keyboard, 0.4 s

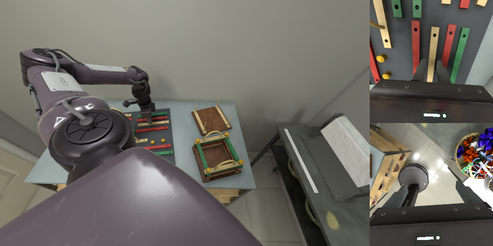R 471 281 -129, 0 100 0, 64 0 -77, 110. L -199 643 525, 0 100 0, -14 0 99, 24. Base. Head 50 52. Camera 695, 0 79 62, 100 0 0

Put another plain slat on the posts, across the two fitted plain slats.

L> d1 f29 w2 l1
